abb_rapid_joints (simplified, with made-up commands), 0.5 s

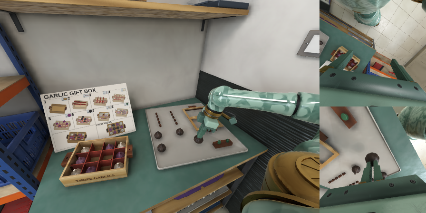R joints 88 103 -87 118 118 -83 -3, 359 -476 116, 16 14 -98, -65 76 0, 7. L joints 139 41 -77 117 -95 136 -144, 310 155 417, 0 0 -100, 0 100 0, 110. Torso joints 277. Base. Head -40 32. Camera 159 -58 534, 65 -55 -53, -65 -76 0
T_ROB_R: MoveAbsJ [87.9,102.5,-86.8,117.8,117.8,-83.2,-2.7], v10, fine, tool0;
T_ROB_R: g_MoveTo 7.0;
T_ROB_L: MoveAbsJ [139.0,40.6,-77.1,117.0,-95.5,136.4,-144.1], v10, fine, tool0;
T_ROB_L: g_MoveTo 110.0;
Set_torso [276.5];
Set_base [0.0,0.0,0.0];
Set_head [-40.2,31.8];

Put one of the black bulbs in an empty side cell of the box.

T_ROB_R: MoveAbsJ [89.6,83.0,-82.3,118.3,114.5,-90.7,27.5], v300, fine, tool0;
T_ROB_R: g_MoveTo 0.0;
T_ROB_L: MoveAbsJ [139.0,40.7,-77.1,117.0,-95.5,136.4,-144.1], v10, fine, tool0;
Set_base [0.0,0.1,0.0];
